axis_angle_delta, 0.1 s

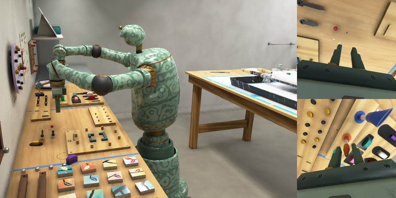R 619 -167 125, 1 0 -100, -56 -83 0, 29. L 567 280 94, 1 0 -100, 19 -98 0, 27. Base. Camera 303 1677 557, -14 -95 -28, -99 14 3

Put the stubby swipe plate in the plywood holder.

right position: -0.1 -0.2 3.4; rotation: 0.06 0.63 -0.78 0.3
left position: 0.9 3.1 -0.2; rotation: 0.17 -0.50 -0.85 1.8; gripper: 2.1
base: 0.0 0.0 0.0
